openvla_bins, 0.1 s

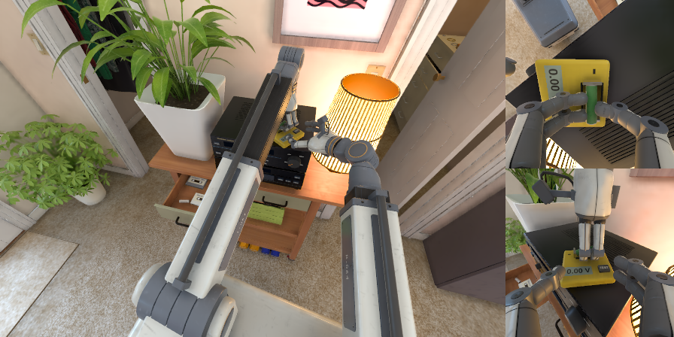R 159 -124 714, -46 -39 80, 84 -48 25, 69, tips 0 -44 145, 12 43 146, -12 42 146. L 110 -158 789, 0 65 76, -61 -60 51, 7, tips 0 14 129, 12 -11 132, -12 -9 129. Camera 883, 0 -66 -75

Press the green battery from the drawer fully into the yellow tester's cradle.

128 128 128 128 128 128 141 128 128 128 128 128 128 128 128 128 128 128 128 128 128 128 0 128 128 128 128 128 128 128 128 128
